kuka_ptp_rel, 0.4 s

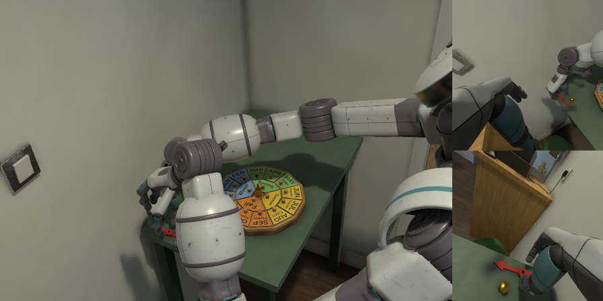R joints 83 15 -74 54 94 -58 -54, 842 50 40, 0 0 -100, 16 99 0, 19, tips 21 31 153, 22 85 155, 9 54 92. L joints 58 27 -19 122 28 -112 32, 673 188 315, 0 0 -100, -100 0 0, 119, tips 21 14 152, 30 -130 154, 6 -130 154. Torso joints 512. Base. Camera 45 870 1205, 43 -66 -62, -86 -50 -8

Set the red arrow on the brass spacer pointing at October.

R: PTP_REL {A1 -0.38, A2 -0.79, A3 -0.69, A4 -2.26, A5 1.05, A6 0.94, A7 -2.05}
R: GRIP(10.6)
R: SET_thumb({thumb_x 0.1, thumb_y 4.4, thumb_z 0.0})
R: SET_index({index_x 1.3, index_y -4.9, index_z -0.2})
L: PTP_REL {A1 0.19, A2 -0.03, A3 0.02, A4 0.11, A5 0.03, A6 -0.17, A7 0.03}
